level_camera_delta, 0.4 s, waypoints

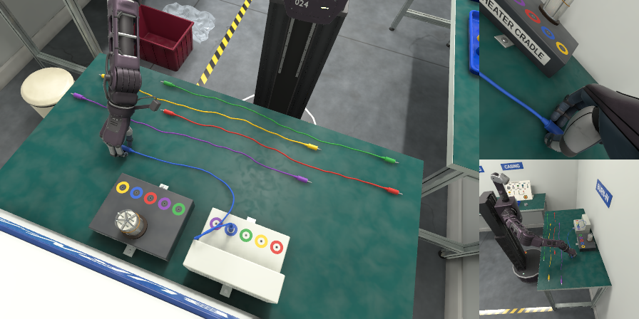R -279 700 372, -6 100 2, -37 0 -93, 17, tips 13 24 104, 19 54 105, 5 54 105, -8 34 55, -18 33 50. Base. Camera 713, 5 90 44, 100 -6 0

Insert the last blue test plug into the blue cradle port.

R500502499500500500495t500505499i500499500m500497499r500500498l500500498 B500500500
